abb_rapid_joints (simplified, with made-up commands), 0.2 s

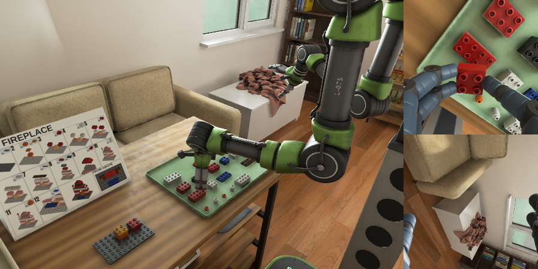R joints 25 -5 115 0 -89 -13, 538 -410 269, 84 -23 -50, 51 -4 86, 126, tips 0 -75 146, 12 74 147, -12 74 147. L joints 14 -12 98 38 -73 107, 410 233 82, -2 -1 -100, 60 -80 -1, 25, tips 0 21 144, 12 -22 146, -12 -21 146. Torso joints 747. Base. Camera -146 858 751, 58 -64 -50, -72 -69 4
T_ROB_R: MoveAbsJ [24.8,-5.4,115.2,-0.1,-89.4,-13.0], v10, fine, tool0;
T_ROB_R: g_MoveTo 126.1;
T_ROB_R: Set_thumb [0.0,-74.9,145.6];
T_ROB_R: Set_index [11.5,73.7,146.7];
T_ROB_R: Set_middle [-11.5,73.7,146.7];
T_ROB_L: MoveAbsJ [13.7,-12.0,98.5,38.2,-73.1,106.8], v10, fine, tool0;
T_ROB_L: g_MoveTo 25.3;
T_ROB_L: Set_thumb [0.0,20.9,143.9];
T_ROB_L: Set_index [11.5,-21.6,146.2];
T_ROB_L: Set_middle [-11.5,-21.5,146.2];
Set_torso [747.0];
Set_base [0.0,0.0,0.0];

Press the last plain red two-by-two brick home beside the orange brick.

T_ROB_R: Set_thumb [0.0,-74.8,145.6];
T_ROB_R: Set_index [11.5,73.6,146.8];
T_ROB_R: Set_middle [-11.5,73.6,146.8];
T_ROB_L: MoveAbsJ [23.5,-9.1,96.1,37.1,-73.2,107.3], v300, fine, tool0;
T_ROB_L: g_MoveTo 10.7;
T_ROB_L: Set_thumb [0.0,-2.0,133.8];
T_ROB_L: Set_index [11.5,-0.6,138.2];
T_ROB_L: Set_middle [-11.5,-0.5,138.2];
Set_base [0.1,-0.1,0.0];
